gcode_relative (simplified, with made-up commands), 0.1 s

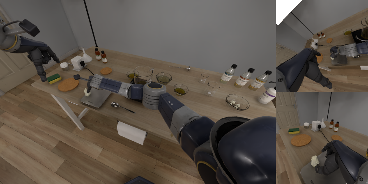R 751 73 97, 25 48 -84, 95 -27 13, 36, tips 14 12 124, 15 82 125, 6 44 74, -10 40 66, -22 39 60. L 582 146 377, 1 -2 -100, -95 31 -1, 72, tips 15 12 123, 15 -106 124, 6 -44 74, -10 -40 66, -21 -39 60. Camera 110 -30 631, 64 -26 -72, -38 -92 0

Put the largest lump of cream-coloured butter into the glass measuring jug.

T1 G91 G1 X1.5 Y2.9 Z-4.0 A0.0 B0.0 C0.0 S31.5
T1 M100 (thumb) 1.2 5.5 -0.3
T1 M100 (index) -0.5 -5.2 0.2
T2 G91 G1 X-0.1 Y-0.4 Z0.1
